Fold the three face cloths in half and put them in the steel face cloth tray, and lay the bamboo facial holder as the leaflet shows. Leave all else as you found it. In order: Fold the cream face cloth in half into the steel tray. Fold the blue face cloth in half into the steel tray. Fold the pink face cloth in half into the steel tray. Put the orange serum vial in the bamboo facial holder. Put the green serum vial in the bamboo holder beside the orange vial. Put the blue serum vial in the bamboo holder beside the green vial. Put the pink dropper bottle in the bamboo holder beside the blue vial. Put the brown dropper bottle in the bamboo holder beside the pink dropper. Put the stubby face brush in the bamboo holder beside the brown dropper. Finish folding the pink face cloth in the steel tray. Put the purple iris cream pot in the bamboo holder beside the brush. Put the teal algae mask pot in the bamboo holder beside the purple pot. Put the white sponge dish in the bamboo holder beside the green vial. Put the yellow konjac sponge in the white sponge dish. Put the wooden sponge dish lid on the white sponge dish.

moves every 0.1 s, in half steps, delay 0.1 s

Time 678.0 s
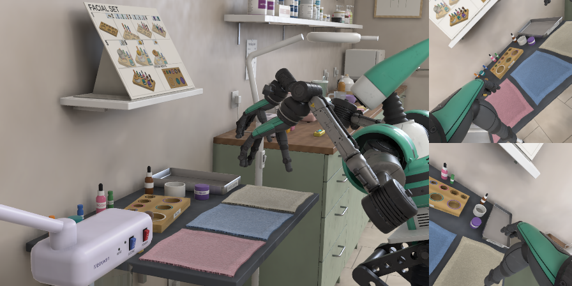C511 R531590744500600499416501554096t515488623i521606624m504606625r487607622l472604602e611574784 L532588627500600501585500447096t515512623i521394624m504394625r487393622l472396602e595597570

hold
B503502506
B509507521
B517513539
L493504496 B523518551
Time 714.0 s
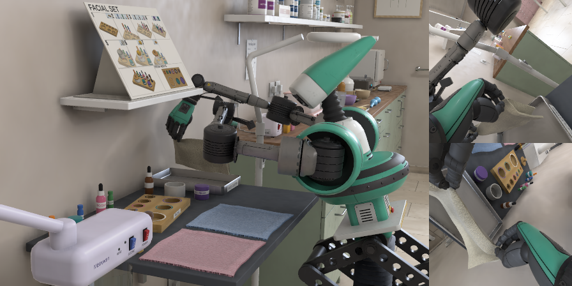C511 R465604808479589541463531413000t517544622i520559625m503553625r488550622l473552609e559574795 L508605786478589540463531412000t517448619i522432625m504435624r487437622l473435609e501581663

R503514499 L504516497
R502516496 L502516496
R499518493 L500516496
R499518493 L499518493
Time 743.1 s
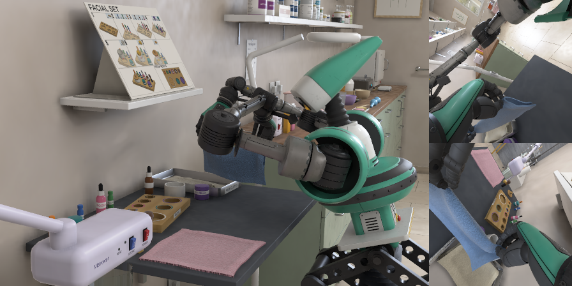C511 R494598763473594522458509410000t516547621i520563625m503559625r487557621l473559609e588582795 L536599737473594521457508410000t515443619i522430625m504431624r488433622l472431609e500567628

B516471500
B510483500
hold
hold
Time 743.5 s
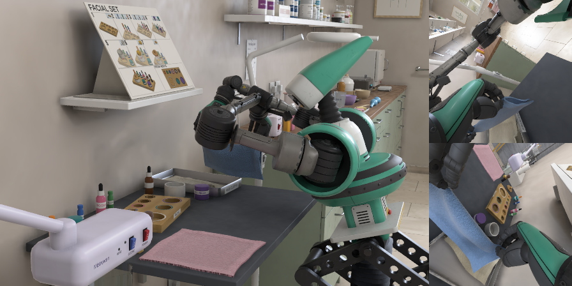C511 R492598776473594522458509410000t516547621i520563625m503559625r487557621l473559609e586582810 L534599750473594521457508410000t515443619i522430625m504431624r488433622l472431609e498567643

hold
hold
hold
hold
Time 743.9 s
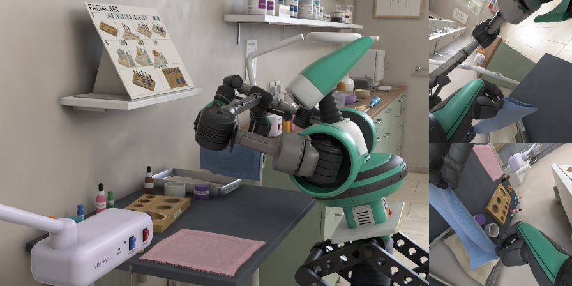C511 R492598774473594522458509410000t516547621i520563625m503559625r487557621l473559609e586582810 L534599749473594522457508410000t515443619i522430625m504431624r488433622l472431609e498567643

hold
hold
hold
hold
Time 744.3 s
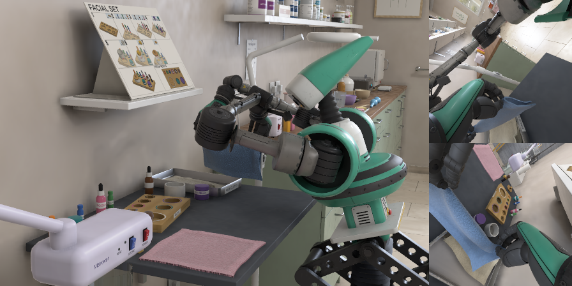C511 R492598775473594522458509410000t516547621i520563625m503559625r487557621l473559609e586582810 L534599749473594521457508410000t515443619i522430625m504431624r488433622l472431609e498567643

hold
hold
R496498507503500499500 L496500507503500499500
R492498516 L493500514
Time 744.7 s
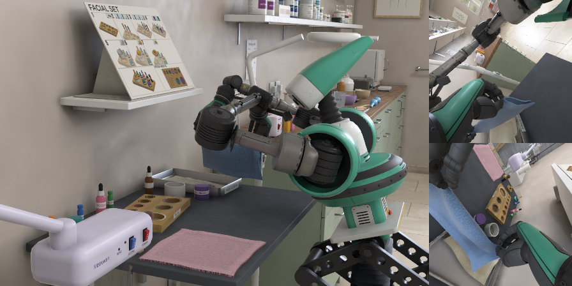C511 R492598775473594522458509410000t516547621i520563625m503559625r487557621l473559609e586582810 L534599749473594521457508410000t515443619i522430625m504431624r488433622l472431609e498567643

R489500521505500498500 L487500520505500498500
R488500523505500498500 L486500522505500498500
R487498525507502499500 L486500524507500499500
R486498529508502497500 L484500528508500497500
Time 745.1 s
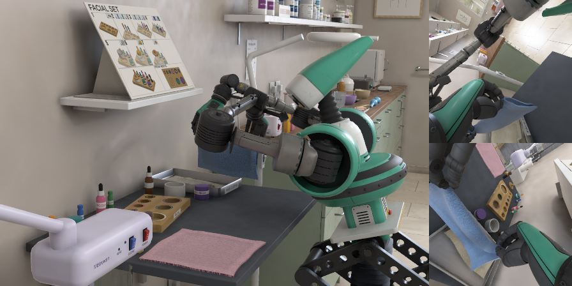C511 R490598780474593525458513410000t516547621i520563624m503559625r487557621l473559609e584582809 L532599754474593525457512410000t515443619i522430625m504431624r488433622l472431609e497569645

R484500532508500497500 L482500531508500497500
R481500533508500497500 L482502531508502497500
R482498536508502497500 L481500533510502498500
R483496534508502497500 L481500533510500498500
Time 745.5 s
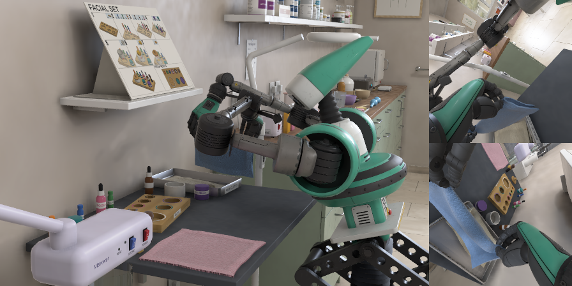C511 R487598786476592530458518411000t516547621i520563624m503559625r487557621l473559609e581581808 L528599760476592530457517411000t515442619i522430625m504431624r488433622l472431609e497572647

R480498535507500499500 L479500532508500497500
R478500534507500499500 L477502533508500497500
R477502536507502499500 L475504532e502510519
R475504532505502498500 L475504532504502500500e503506517
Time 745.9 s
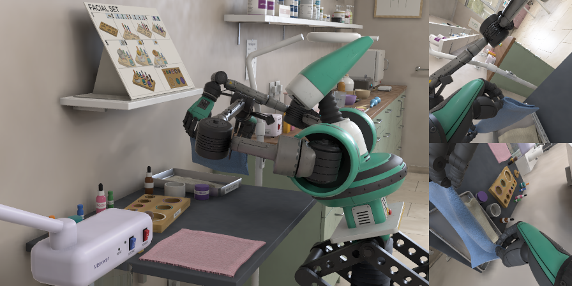C511 R482598794478591536457524413000t517547621i520563624m503559625r487557621l473559609e577579806 L523599768478591536457524413000t515442619i522430625m504431624r488433622l472431609e497575651

R475504532i500486495 L473504531504502500500
R473502531504500500500 L474504529
R476504530 L475506528504500497500
R477504528503502499500 L475504528
